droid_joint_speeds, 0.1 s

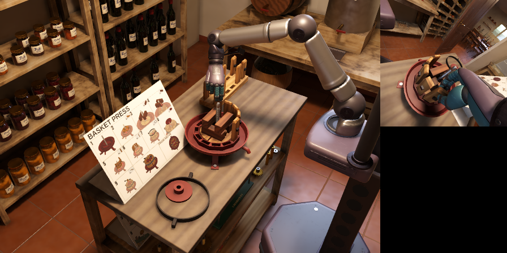R joints -10 41 -1 69 35 89 -121, 533 185 191, -2 1 -100, -56 83 2, 9, tips 15 35 124, 23 59 125, 6 58 125, -10 43 56, -22 41 51. Torso joints 697. Base. Camera -141 1279 1119, 46 -61 -65, -80 -60 0

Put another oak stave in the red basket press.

[0.01, 0.07, 0.01, 0.02, -0.01, -0.07, -0.05, 1.00, 0.000, 0.000, 0.000, 0.000, 0.000, 0.000, 0.000, 0.000, 0.000, 0.000, 0.000, 0.000, 0.000, 0.000, 0.000, 0.000, 0.000, 0.000, 0.00]
